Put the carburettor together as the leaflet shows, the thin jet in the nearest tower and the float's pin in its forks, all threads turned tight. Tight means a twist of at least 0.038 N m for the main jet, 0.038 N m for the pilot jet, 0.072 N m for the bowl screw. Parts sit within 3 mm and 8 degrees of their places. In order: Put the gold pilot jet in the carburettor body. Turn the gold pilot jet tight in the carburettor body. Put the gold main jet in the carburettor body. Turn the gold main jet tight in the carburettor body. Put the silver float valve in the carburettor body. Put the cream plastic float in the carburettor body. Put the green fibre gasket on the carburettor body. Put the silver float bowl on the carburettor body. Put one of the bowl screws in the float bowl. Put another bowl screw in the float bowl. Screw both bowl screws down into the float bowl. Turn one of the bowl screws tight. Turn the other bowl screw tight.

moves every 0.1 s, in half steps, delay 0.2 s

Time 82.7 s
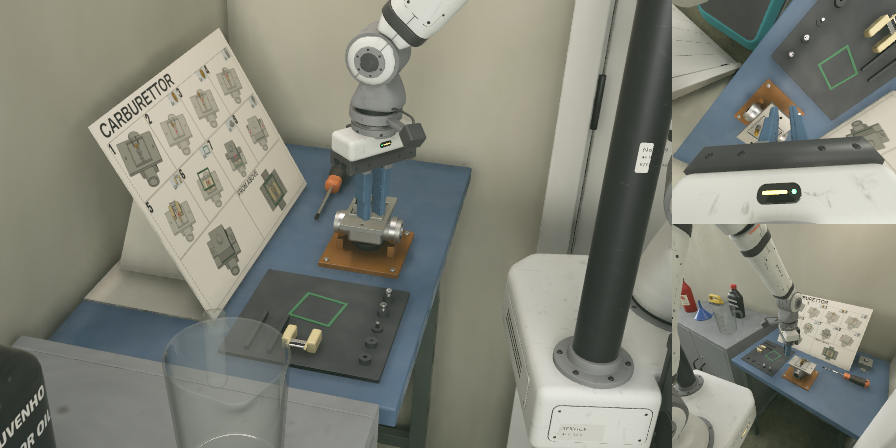C530 R513657513500600500426500433015e575531493

R501530394500438500500
R501530400498442499500
R499538424498456499500
R499546452497472501500
R500542478
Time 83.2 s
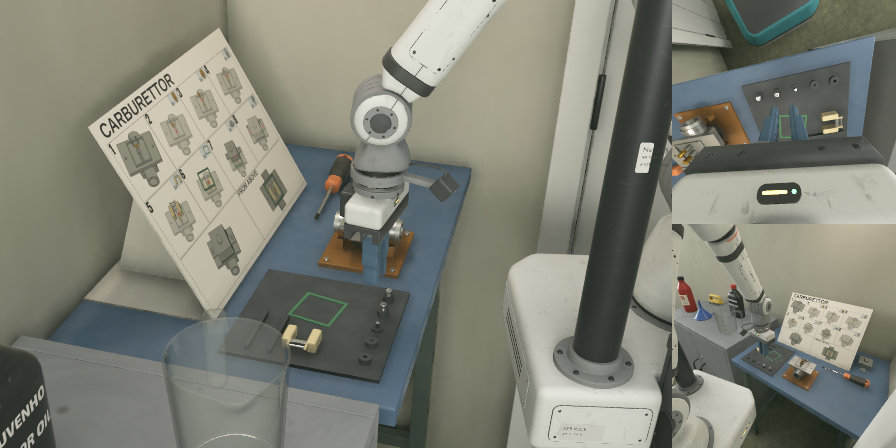C530 R514665487501600501469501405015e570532484

R500530494500496500500
R501516498
hold
hold
hold
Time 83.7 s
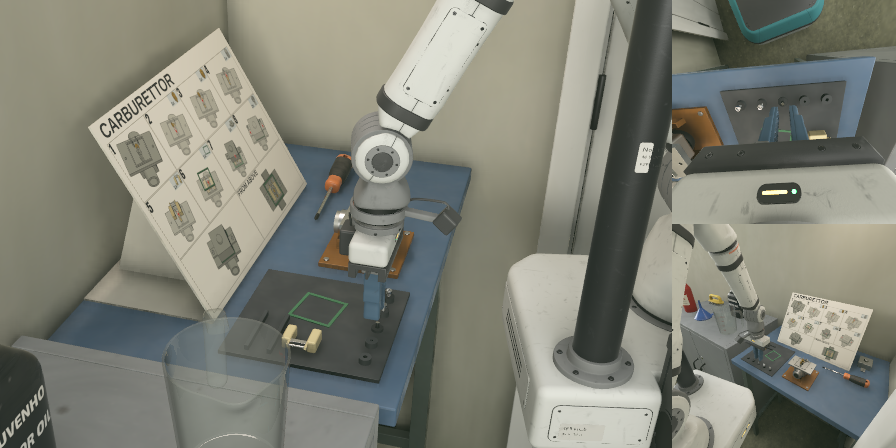C530 R514672484501600500475501403015e564535482

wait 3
R499508502
R498516504
R498522504
R499520502
R500512500
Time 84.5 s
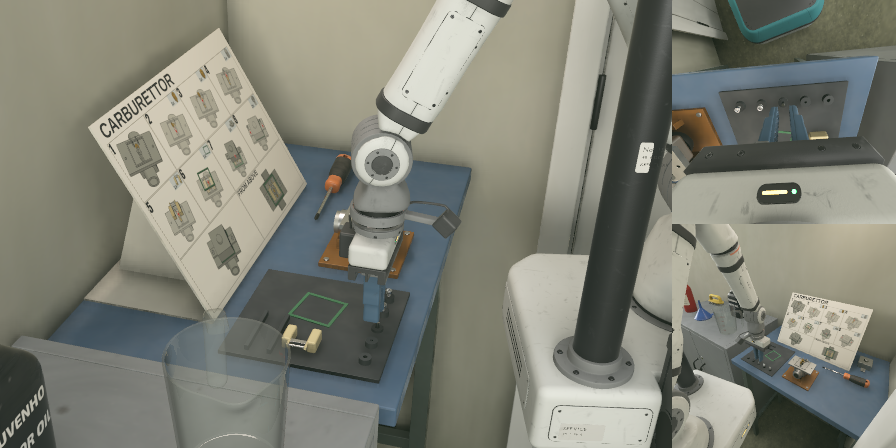C530 R513675485501600500475501403015e562536483

hold
hold
R500498500500500500485
hold
R500500500
hold
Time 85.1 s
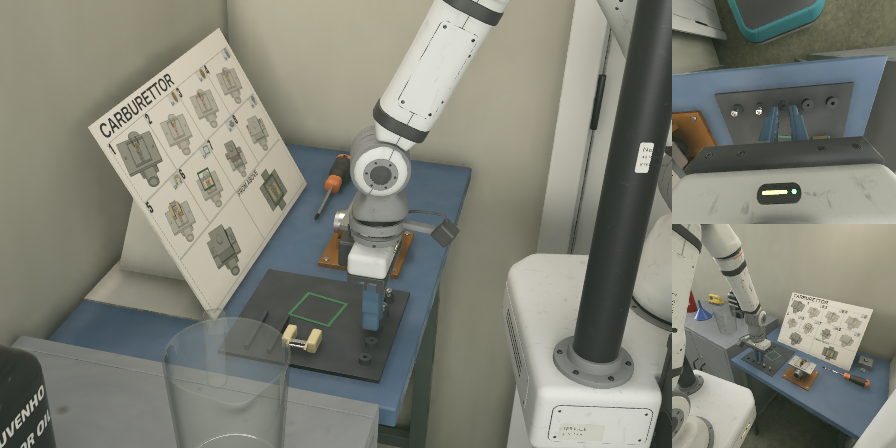C530 R513677485501600500475501403011e561537483

hold
hold
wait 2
R500484500
R501466503
R499438517
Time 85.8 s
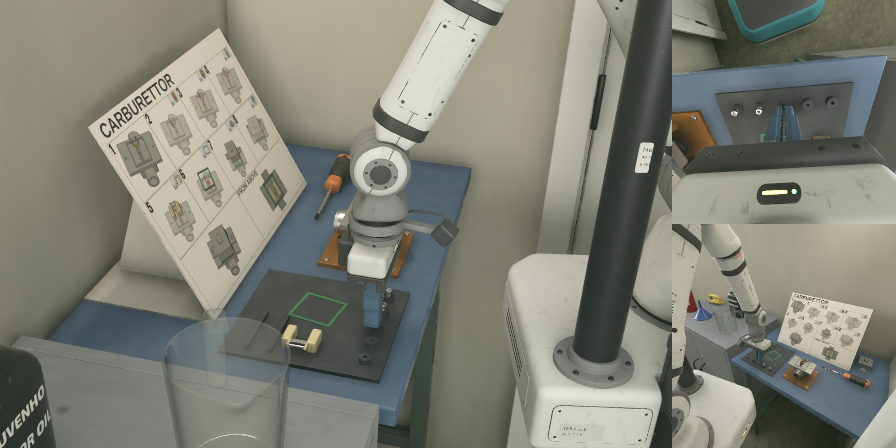C530 R513676485501600500475501403004e562537483

R498418536
R496426572
R494446602
R492464618
R490472622
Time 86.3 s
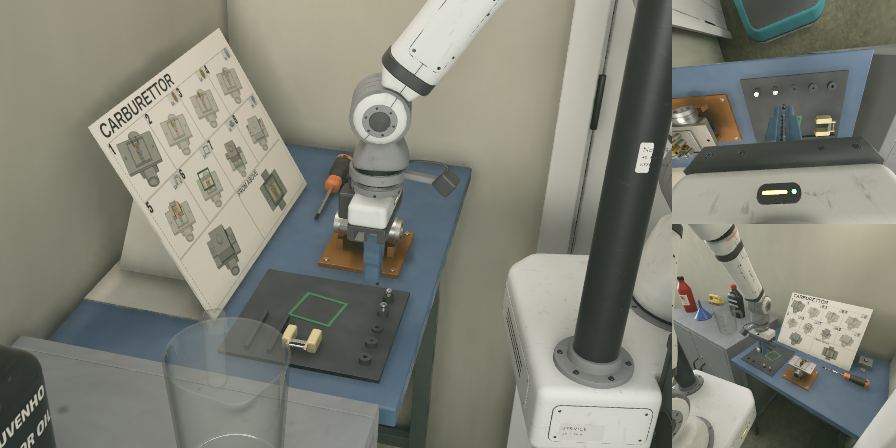C530 R513660496500600500475500403004e574530488

R491476624
R491478624
R492488612
R494498593
R496516557
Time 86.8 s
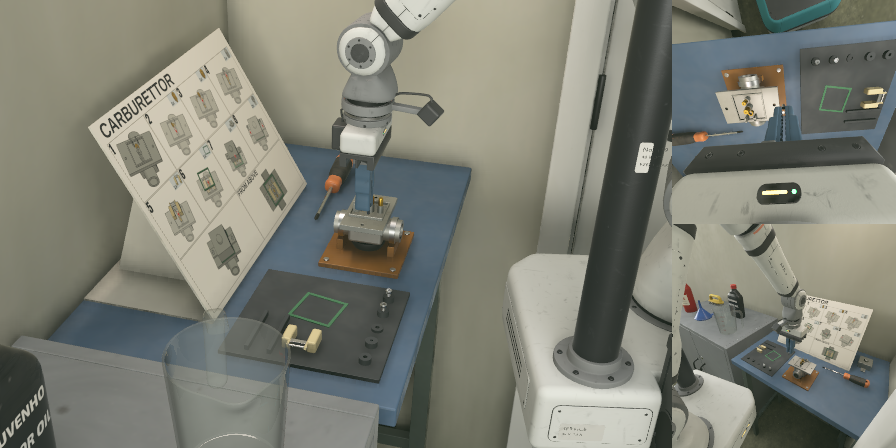C530 R510652528500600499475500403004e574532500

R498528525
R500522504
R500508500
hold
hold
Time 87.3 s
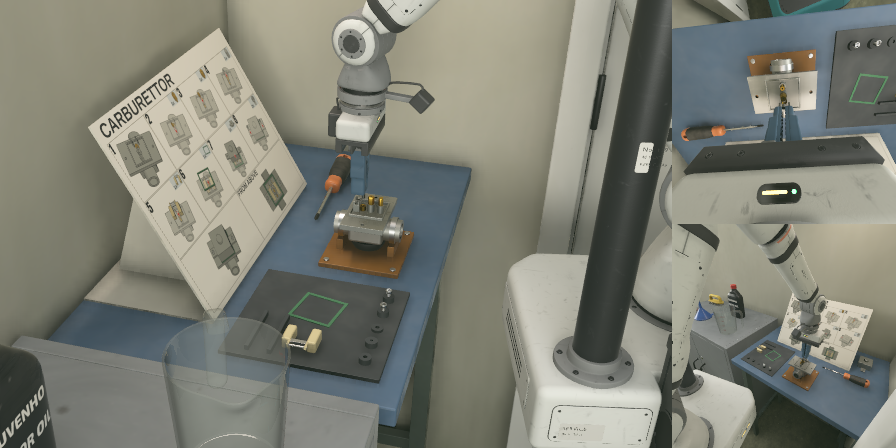C530 R509656538501600500475500403004e570535504

hold
hold
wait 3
R500506500
R500512500
R498514499
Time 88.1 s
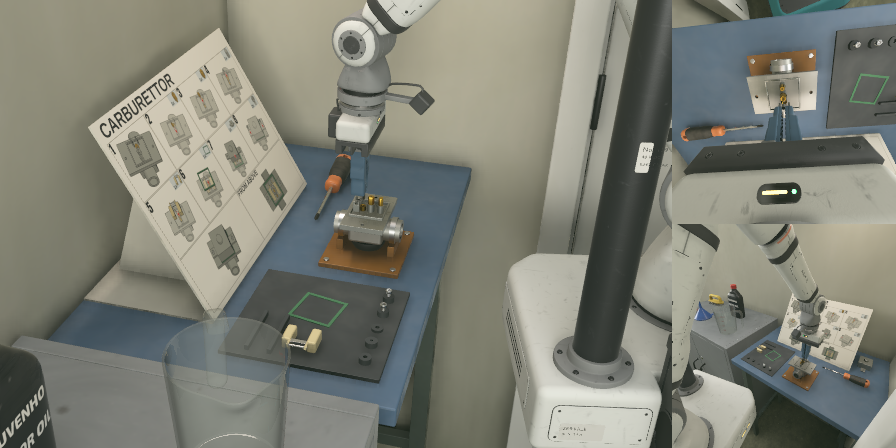C530 R509657538501600500475500403004e570535505

R498510499
R501506498
R503502499500500500510
R502500501500500500506
R500500500
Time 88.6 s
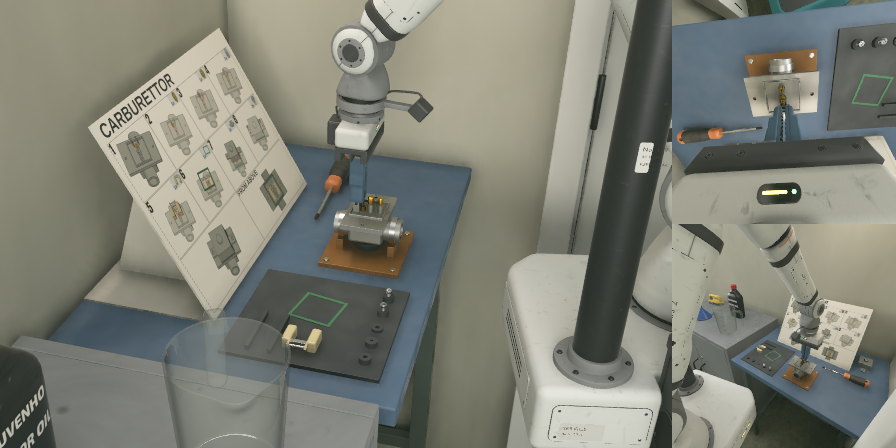C530 R509659538500600500475500403004e569536505

hold
hold
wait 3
R500488500
R498474495500496500540
R492470468500476500540
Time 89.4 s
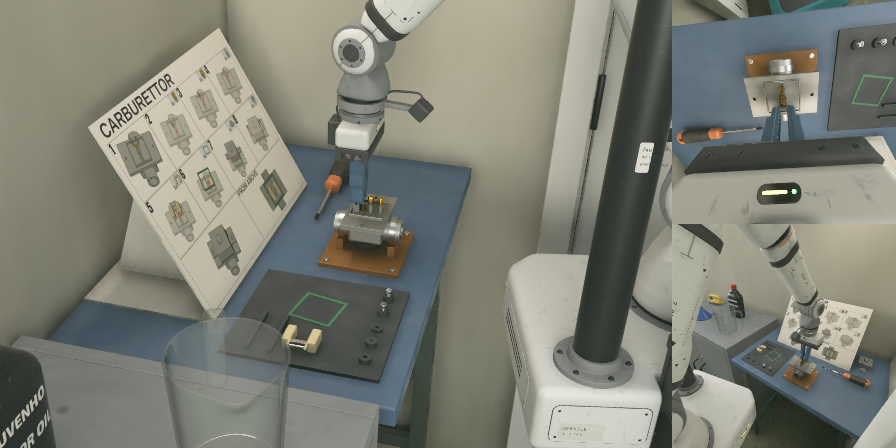C530 R509659538501600500475500403010e569536505

R481480438500454500540
R473498410500436500538
R468514395500426500500
R468522391498420499500
R466524390498418499500
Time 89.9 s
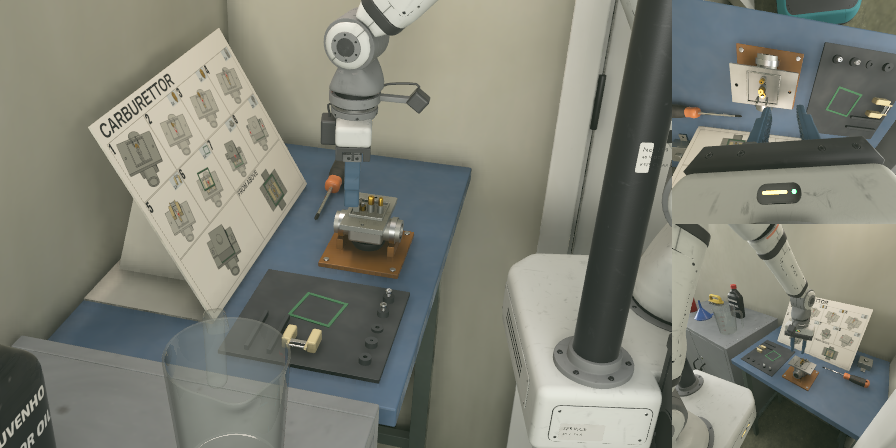C530 R505655523500600501511501401044e569534497

R466526390500420500500
R467524388500420500500
R469524389500420500500
R469524394497422501500
R473530410497434501500
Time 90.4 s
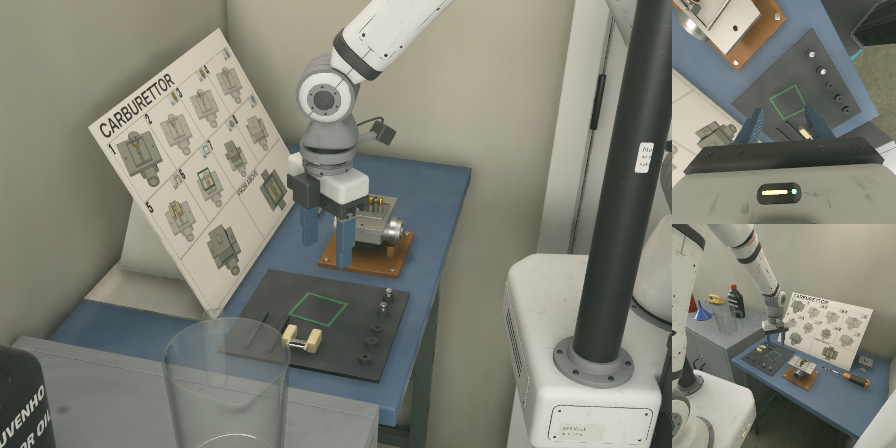C530 R496661494501600501575500434060e561537485

R479536432499450502500
R487538464500472500500
R495530487498490499500
R498518499
hold
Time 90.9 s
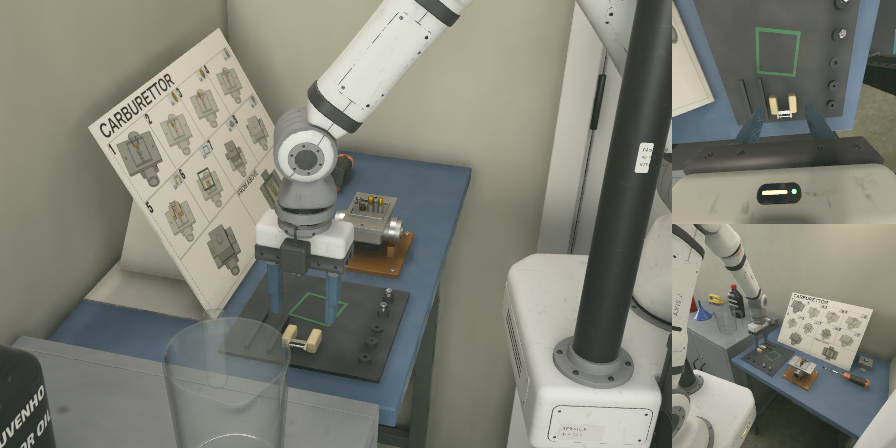C530 R491671476501600501597500475060e553542478

hold
hold
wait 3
R500510500
R500520500
R500526500
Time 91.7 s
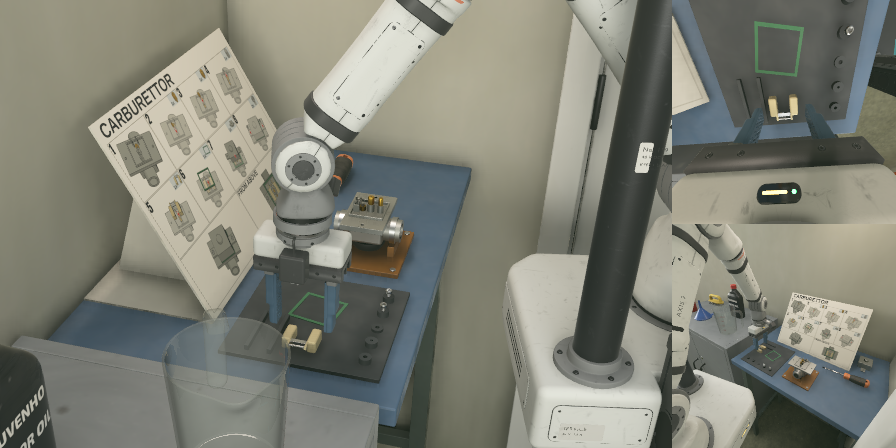C530 R491672476500600500597500474060e552543478

R497524501
R500516500
hold
hold
R500498500500500500482
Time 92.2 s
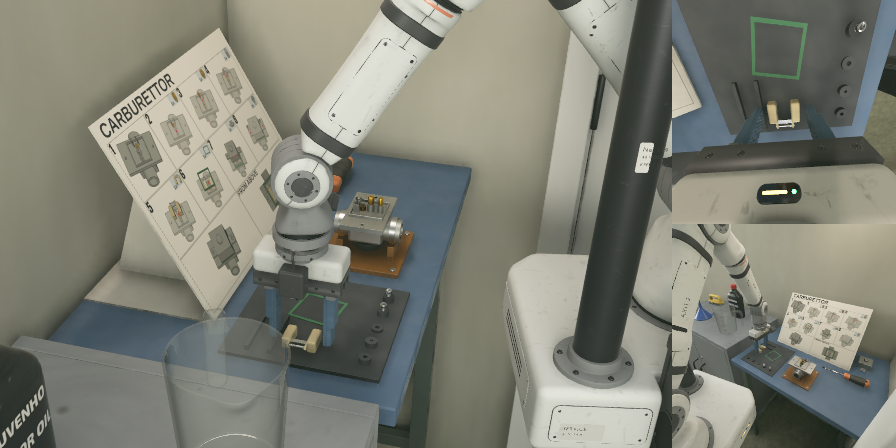C530 R491677476501600500597500474060e549545478

hold
hold
hold
hold
hold
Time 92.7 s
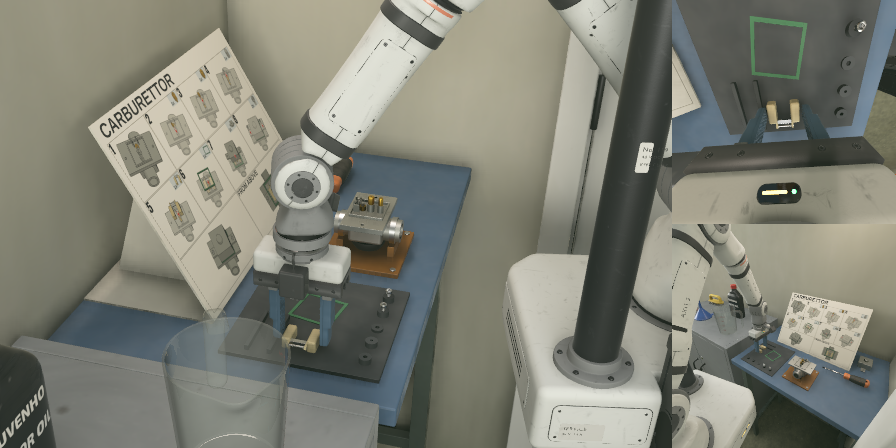C530 R491677476501600500597500474045e549545478

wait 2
R500484500
R501466503
R506438516500510500500
R514422534500524500500
R527428565500548500500
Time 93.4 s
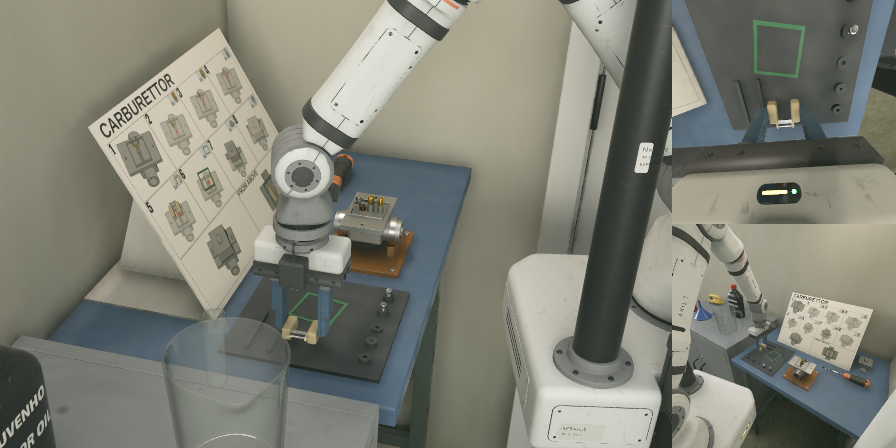C530 R491670477500600500596500472045e554542479

R537446592500568500500
R544462607500580500500
R546470613501584498500
R546474613501586498500
R546474613501584498500
